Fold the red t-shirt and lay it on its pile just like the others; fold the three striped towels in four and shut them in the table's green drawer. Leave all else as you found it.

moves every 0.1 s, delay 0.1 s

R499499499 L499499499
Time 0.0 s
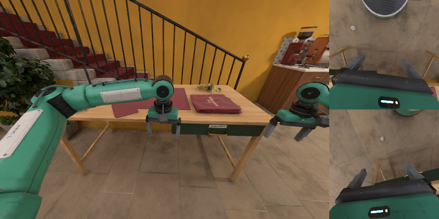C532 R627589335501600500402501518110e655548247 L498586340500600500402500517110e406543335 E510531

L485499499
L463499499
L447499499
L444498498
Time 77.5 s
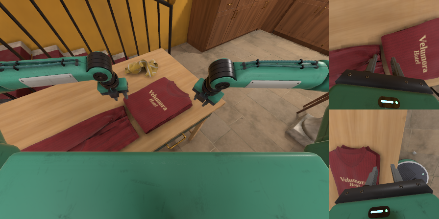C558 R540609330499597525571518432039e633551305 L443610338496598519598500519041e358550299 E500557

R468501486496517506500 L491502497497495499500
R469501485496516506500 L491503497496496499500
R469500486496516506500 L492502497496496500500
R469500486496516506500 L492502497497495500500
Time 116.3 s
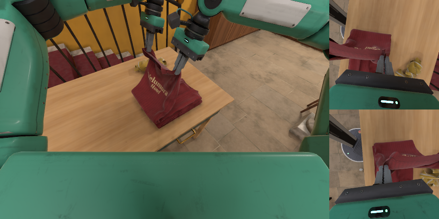C558 R508570335467594488437488577003e615530316 L477571376477594474442508581004e420519329 E500557

R485499487500497500500 L481499483500497500500e477496494 B513497485
R484499485500497500500 L479498482500497500500e476495492 B515497484
R485499484500497500500 L479499481500497500500 B515497484
R484499484500497500500 L479499481500496500500 B515497483
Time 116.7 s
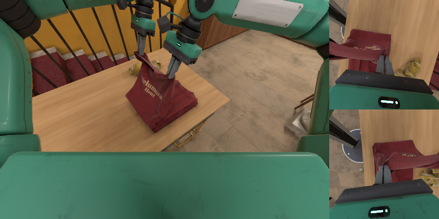C558 R502570330468594486434488574003e610529318 L470571370478594473439508579004e410517325 E500557

R483499484500496500500 L479498480499496500500 B516497482
R484499483500496500500 L480498479499497500500 B516497482
R485499483500497500500 L480499479500497500500 B516497483
R485499483500497500500 L480499479500496500500e477498488 B516497483
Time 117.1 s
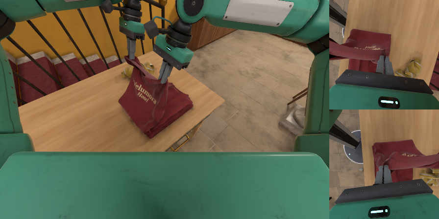C558 R495570323469594485430488570003e604527321 L461571361479594472435508575004e398517320 E500557

R485499484500497500500 L481499479500497500500 B515497483
R487499484500497500500e487496505 L483499481500497500500 B514498484
R488499484500497501500e488496504 L484499481500497501500 B513498485
R488499485500497501500 L485499482500497501500 B513498486
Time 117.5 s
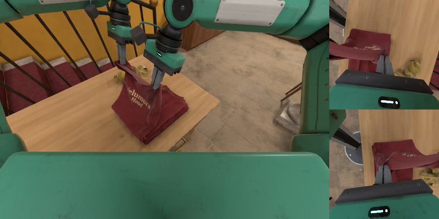C558 R489570316469594484427488567003e598526324 L453571353481594471431508572004e388516314 E500557

R491499487500497500500 L487499484500498500500 B512498488
R492499489 L489498487500498500500 B510498489
R493499490499498500500 L491499488499498500500 B508498491
R495499491 L493499488 B507498492
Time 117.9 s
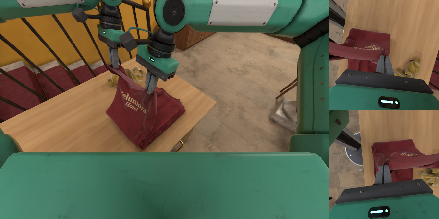C558 R485570311470594482424488564003e594524325 L447571347482594470429508570004e381516310 E500557

R496499493500499500500 L495499492500499500500 B505499494
R498499495 L497499495 B503500496
R499499497 B502500498
L499498498
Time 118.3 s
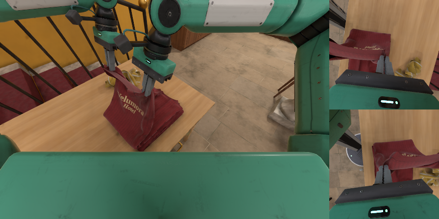C558 R483570309470594481423488563003e592524326 L445571344482594470428508569004e378517309 E500557

hold
L501499499
hold
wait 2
R502501500 L502500500
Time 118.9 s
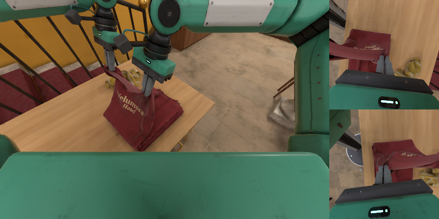C558 R483570309470594481423488563003e592524326 L445571344482594470428508569004e378517309 E500557

R507507504497500503500 L507506504498500502500e514496509
R513513509495500506500 L513513510496500504500e526492515
R518517512494500507500 L517516513495500506500e531497520
R518517512493499506500 L518516513495500506500e530504521
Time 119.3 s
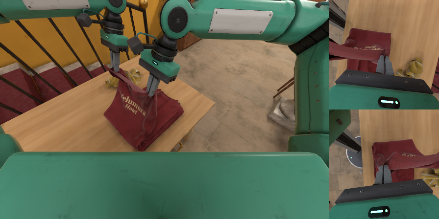C558 R488575313464590475424487564003e600533325 L449576348477591464427508568004e386515314 E500557

R516516511493499506500 L516516512495500505500e529508521
R515516511494500506500 L514516512495500505500e530509520
R516516512494500506500 L514516512496501505500e532505517
R516517512494500506500 L515516512496501505500e536501515
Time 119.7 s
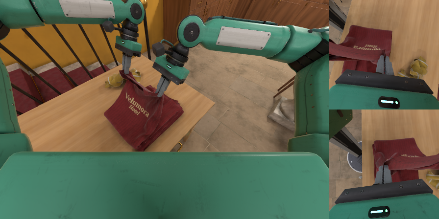C558 R494583319456583466425486564003e610545322 L456584354470585458427508568004e399517322 E500557

R516516511494500507500 L516515512495500505500e536506516
R516516511494499507500 L515515512495500505500e533513516
R514518511493499506500 L513518511496500504500e530518515
R512521510493500506500 L511520511496500504500e528520513
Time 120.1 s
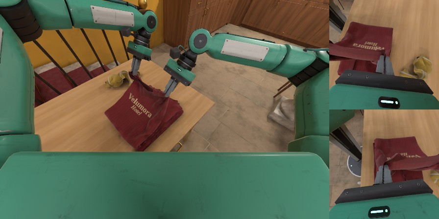C558 R500589323449576459425485565003e616554319 L462590359465580452426508567004e410520327 E500557

R511521509493500507500 L510520510496500504500e527521512
R511521509493500507500 L511521509497501504500e528521511
R511521509493500507500 L511521509497501504500e529522510
R511520509493500507500 L510520510496500504500
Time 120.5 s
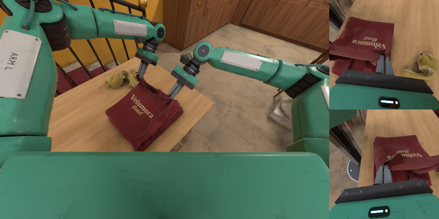C558 R506600329441563450427485567003e621568314 L467600364459574446426508567004e425530333 E500557

R511520510493499507500 L510520511496500504500
R511521509493499507500 L510521510497501503500
R508521506494500506500 L508520508498501503500e530521504
R506520504495500505500 L507519506498500502500e530516502
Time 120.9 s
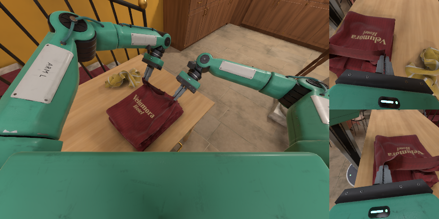C558 R510608332436552444428484567003e622575311 L471609368456569443426508567004e434538335 E500557

R505519503495500505500 L507519506498500502500e530518500
R504519503495500505500 L506519506499500502500e531518500
R504520503495500505500 L506520506499501502500e534518498
R504518502495500505500 L505518506499501502500e536519497
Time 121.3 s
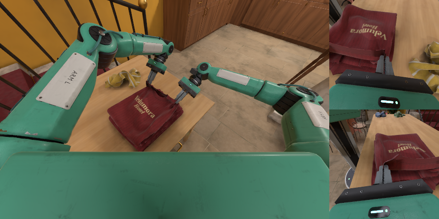C558 R512618335432541439429484569003e621585308 L475619372453565440426507566004e450547335 E500557

R502510500 L503511503e525515498
R500502499
hold
L498499498
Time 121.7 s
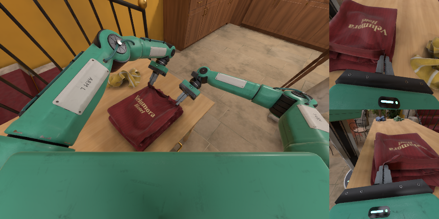C558 R513621335431537438430484569003e621587308 L476621373452564440426507567004e455548334 E500557

hold
hold
hold
R500501498500500500510 L496501499500500500510
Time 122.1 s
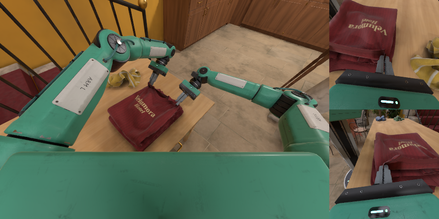C558 R513621335431537438430484569003e621587308 L476621373452564440426507567004e455548334 E500557

R502503496500499500525 L494503500500500500524
R504502495 L493502502
R505500495 L494499503
R506498498 L498497503e512505498
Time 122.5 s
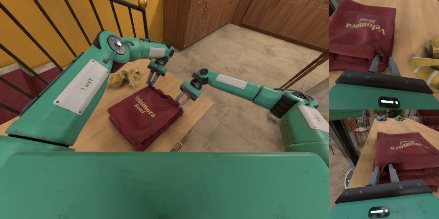C558 R515622334431537438429484569028e621587307 L474622374452564440426507567028e454549334 E500557

R507497503 L503496505501500499500e518504496
R513495511503501498500 L511490513504500496500e516508496
R520492518506501495500 L516485520508500492500e510509499
R524485521508500491500 L517481523511499490500e505503499
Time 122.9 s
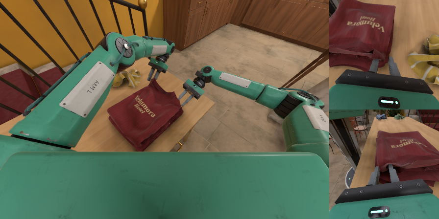C558 R520620337431541440429483569028e623585306 L478619379455568442426508567028e459549333 E500557

R525476521510500489500 L515475522512499489500e501496501
R520469515512501489500e508468503 L512469517512499489500e489485502
R512467509511500489500e506467503 L509466511511500490500e481476503
R505477504507500493500 L503476505507500493500
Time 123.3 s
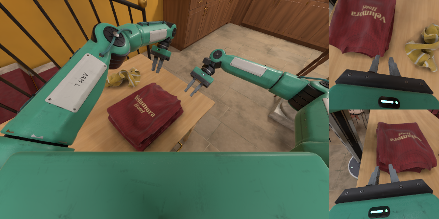C558 R530608346440562449427484566028e628571307 L485606389469585457427508567028e453542334 E500557

L500493499
hold
hold
hold
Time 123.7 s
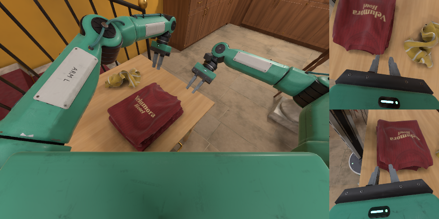C558 R531607346441564450427484566028e628569307 L485604390471586458427508568028e452540334 E500557

R498498498
R497498498 L497499498
R497498499 L496499498
R497498499
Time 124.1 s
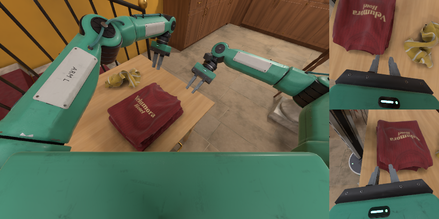C558 R530606346441564450427484566028e628569307 L485604390471586458427508568028e452540334 E500557

L498499498
hold
hold
L491499496504495500503
L483500493508489500506
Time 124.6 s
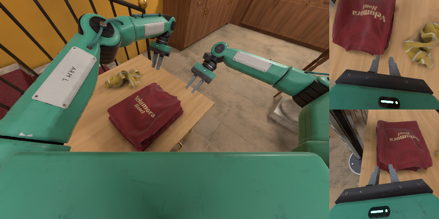C558 R530606346441564450427484566028e628569307 L485604389471586458427508568028e451540334 E500557

L479499492510487500500
L481499492510487500503
L482498493509488499500
L482499493509488499503
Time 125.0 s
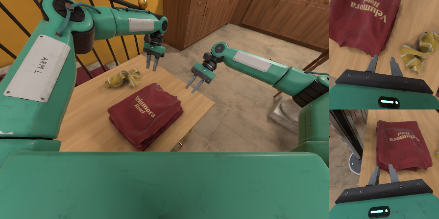C558 R530606346441564450427484566028e629569307 L477605387478591466416500554037e435530334 E500557

L481499494509487500500
L481499493509487500500e470492494
L482498493510488500500e470493493
L482499493509488500505
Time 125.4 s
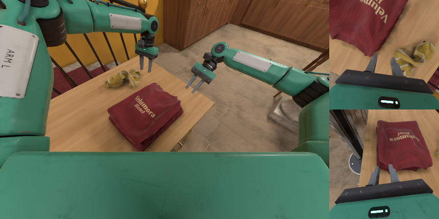C558 R530606346441564450427484566028e628569307 L470605385484595475407494537040e420524331 E500557

L481499494509488499500e472495491
L481500495509487499500e470501491
L481502496509486500500e475503493
L482506498508484501500e482501494
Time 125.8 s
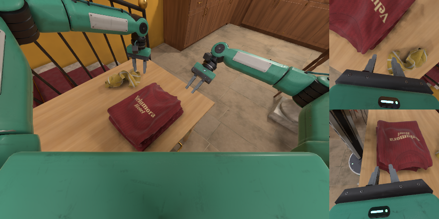C558 R530606346441564450427484566028e628569307 L462604383488598487402490517045e406521326 E500557

L482508499507483500500
L482509499507484500500e482506495
L482509499507484500500e481512496
L482509499507483500500
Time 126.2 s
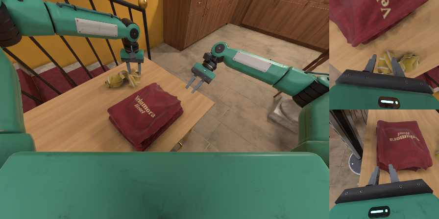C558 R530606346441564450427484566028e628569307 L454608382490599495401489492045e397521323 E500557

L482509499507483500500
L482508499507484500500e485506494
L482508498507484500500e482512494
L482508499507483500500e484510494
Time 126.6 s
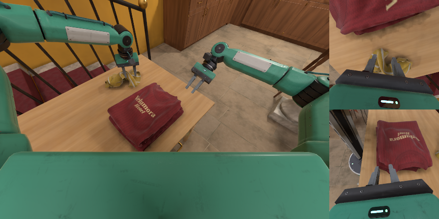C558 R530606346441564450427484566028e628569307 L445613382490599504407492463045e387525319 E500557

L481509499507483501500e488505494
L483508499507485501500e489507495
L490504499505491500500e492507497
Le498504500
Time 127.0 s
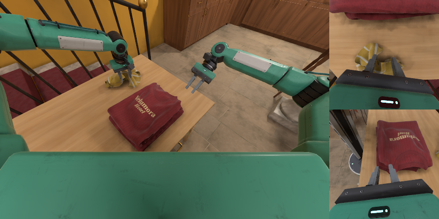C558 R530606346441564450427484566028e629569307 L438617382487598512419497442045e381527316 E500557

hold
hold
hold
hold
L501499500
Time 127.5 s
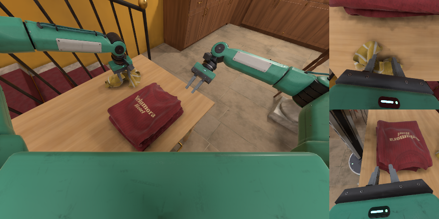C558 R530606346441564450427484566028e629569307 L438617382488598512419497441045e381527316 E500557

hold
L501500500
hold
L500499499
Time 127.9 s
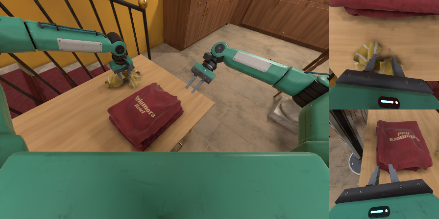C558 R530606346441564450427484566028e629569307 L438617383488598512419497441045e382528316 E500557

hold
L500506501499497499496
L500521504498492497500
L501531507498489495495
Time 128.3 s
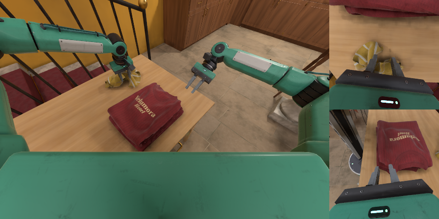C558 R530606346441564450427484566028e629569308 L438619384488599511421498439041e382528317 E500557

L501534508497489495500
L501528505498492496500
L501518501500496498500e506511506
L500512499
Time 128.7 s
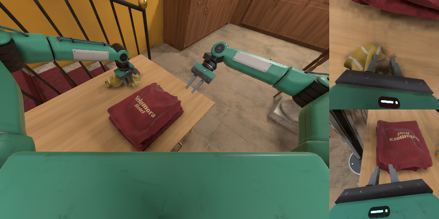C558 R530606346441564450427484566028e629569307 L439634386493600506431500428037e385539321 E500557

L500510499
L499511499
L499511500
L500509499
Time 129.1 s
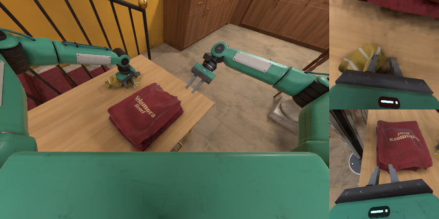C558 R530606346441564450427484566028e629569307 L438638387493600506431500428037e385541322 E500557

hold
L500502498499500500493
hold
hold
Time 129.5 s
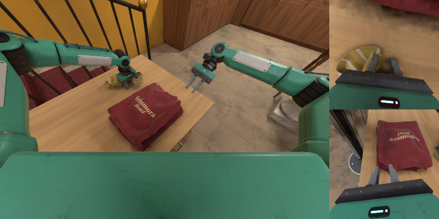C558 R530606346441564450427484566028e628569308 L439639387494600506431500428029e385542322 E500557

hold
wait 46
L499502498500500500492
hold
hold
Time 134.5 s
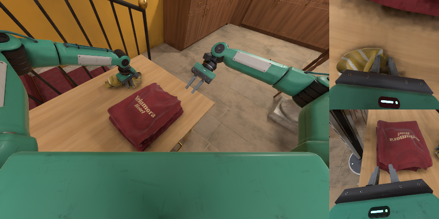C558 R530606346441564450427484566028e628569308 L439639387494600507431501428022e385542322 E500557

hold
L499502498500500501493
hold
hold
L499502498499500500494
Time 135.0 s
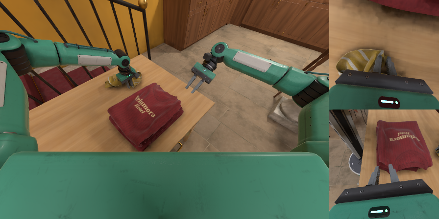C558 R530606346441564450427484566028e628569308 L439639387494600507431501428015e385542322 E500557

hold
hold
hold
L499502498500500501495
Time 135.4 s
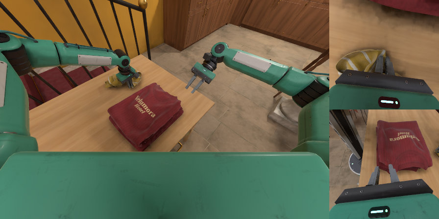C558 R530606346441564450427484566028e628569308 L439639387494600506431500428008e385542322 E500557

hold
hold
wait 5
R501495497506497501504 L499493498500502501500
R502491496512493503508 L498483498501504501500
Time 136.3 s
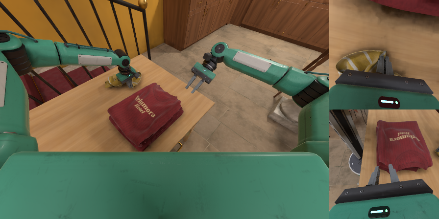C558 R530606346441564450427484566028e628569308 L439639387493600506431500428003e385542322 E500557

R502489495514492504500 L498476499501504501500e499486497
R502490494514493503511 L497474499501504502500
R502490495514493503500 L498475499501504502500
R502490496513492503515 L498476499501503502500
